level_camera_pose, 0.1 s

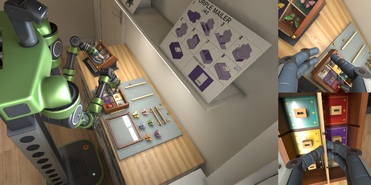R -85 1102 937, -14 99 -6, -89 -15 -42, 0, tips 0 -7 145, 12 7 146, -12 8 146. L -191 949 1127, 45 87 21, 85 -35 -38, 24, tips 0 21 146, 12 -20 147, -12 -20 147. Base. Camera 1982, 8 75 66, 99 -11 0
R479776484486599494411485458000t500500500i500500500m500500500 L452737532545587521585465462024t500500500i500500500m500500500 B500500500

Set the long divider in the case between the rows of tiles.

R479779484t500520489i500482491m500483491 Lt500500499i500499500
